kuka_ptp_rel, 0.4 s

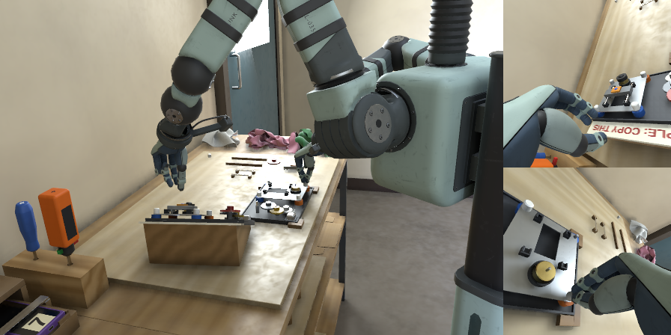R joints 102 17 68 113 67 33 -1, 471 -39 56, -1 1 -100, 99 10 -1, 0, tips 13 34 104, 20 41 105, 5 40 104, -8 35 49. L joints 165 10 -54 133 -36 -5 -41, 366 400 201, -1 -1 -100, -100 0 1, 20, tips 12 -23 104, 20 -56 106, 5 -55 105, -8 -34 55. Torso joints 683. Base. Camera -397 737 527, 77 -53 -35, -58 -81 -6

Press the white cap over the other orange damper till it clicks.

R: PTP_REL {A1 1.80, A2 7.89, A3 1.19, A4 -1.92, A5 -3.62, A6 -3.47, A7 -10.87}
R: GRIP(34.0)
R: SET_thumb({thumb_x -0.8, thumb_y -28.0, thumb_z 2.5})
R: SET_index({index_x 2.0, index_y 22.9, index_z 2.3})
R: SET_middle({middle_x 0.2, middle_y 24.9, middle_z 2.6})
R: SET_ring({ring_x 0.0, ring_y -1.1, ring_z 6.2})
L: PTP_REL {A1 0.38, A2 -0.06, A3 -0.41, A4 0.59, A5 -0.11, A6 0.15, A7 -0.56}
L: GRIP(20.2)
SET_torso({t1 1.0})
